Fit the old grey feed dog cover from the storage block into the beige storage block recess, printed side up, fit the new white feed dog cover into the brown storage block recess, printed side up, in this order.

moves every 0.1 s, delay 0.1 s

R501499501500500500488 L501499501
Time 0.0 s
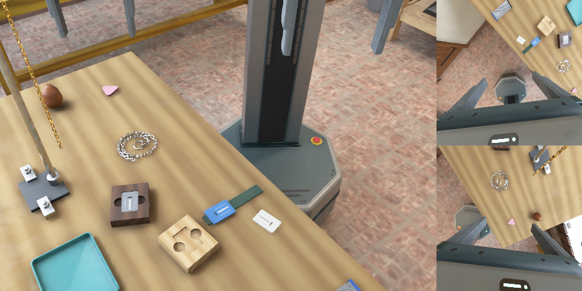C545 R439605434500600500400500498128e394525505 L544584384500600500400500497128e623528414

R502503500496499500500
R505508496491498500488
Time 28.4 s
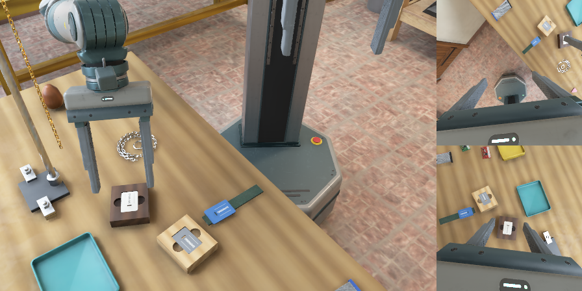C545 R460631357505591459401500486080e420600455 L544584384500600500400500497128e622528414

R502462493
R502473495
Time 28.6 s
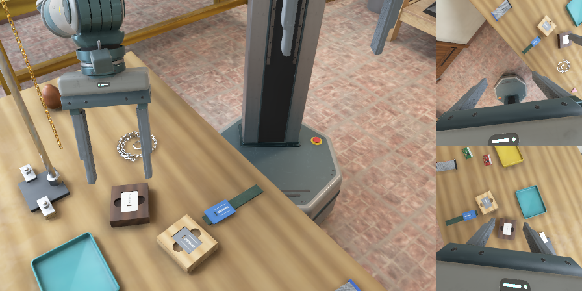C545 R460624355505591460401500486080e421598452 L544584384500600500400500497128e622528414

R502482497
hold
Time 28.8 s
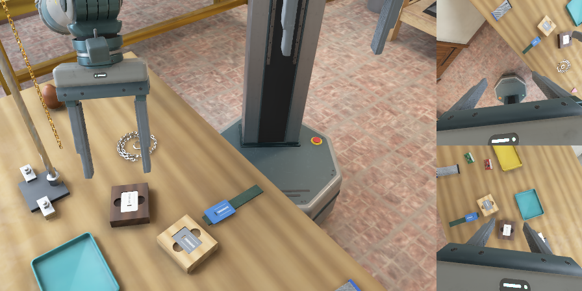C545 R460621355506591460401500486080e422596450 L544584384500600500400500497128e622528414

hold
hold
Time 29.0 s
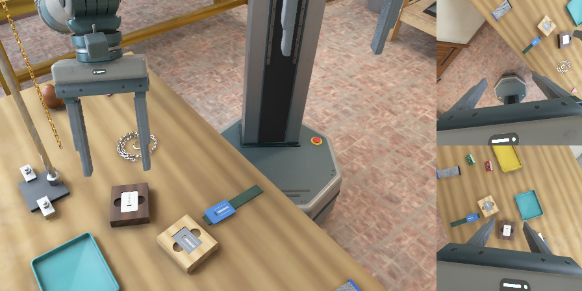C545 R460620355505591460401500486080e422596450 L544584384500600500400500497128e622528414

hold
hold
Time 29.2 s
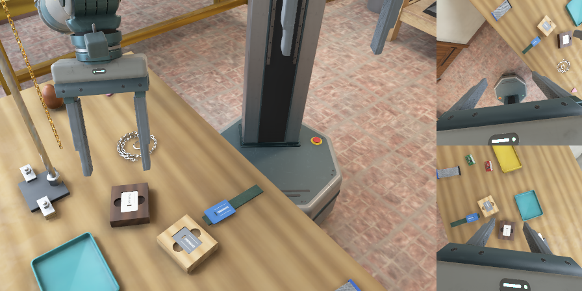C545 R460620354505591460401500486080e422596450 L544584384500600500400500497128e622528414

hold
hold
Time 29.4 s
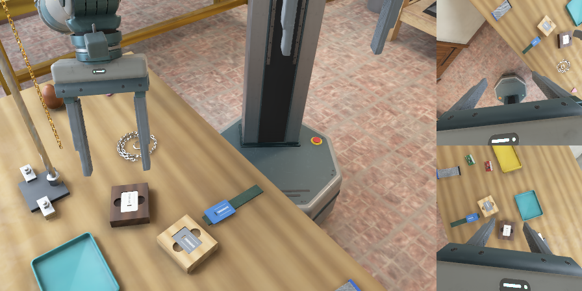C545 R460620354505591460401500486080e422596450 L544584384500600500400500497128e622528414

hold
hold
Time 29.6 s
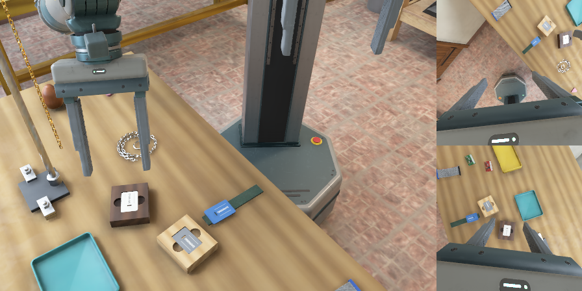C545 R460620354505591460401500486080e422596450 L544584384500600500400500497128e622528414

hold
hold
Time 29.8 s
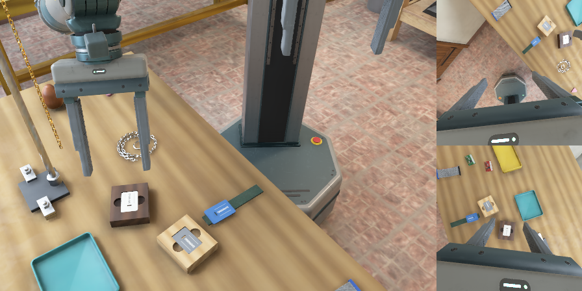C545 R460620354505591460401500486080e422596450 L544584384500600500400500497128e622528414

done
